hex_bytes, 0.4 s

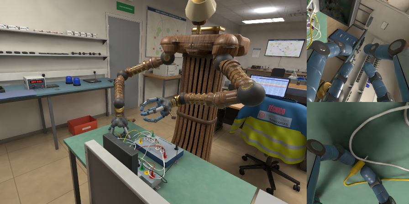R -233 660 1115, 0 100 0, -67 0 -75, 22, tips 0 -21 163, 144 0 159, 0 21 163, -144 0 159. L -36 365 897, -88 28 -37, 28 -34 -90, 38, tips 0 29 179, 28 0 179, 0 -28 179, -28 0 179. Base. Camera 661, 2 30 95, 100 -5 0

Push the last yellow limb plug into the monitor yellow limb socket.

8547FC800800800800E32800800800800800800800800800800800800800800800800800800CE0800800800800800800800800800800800800800800800
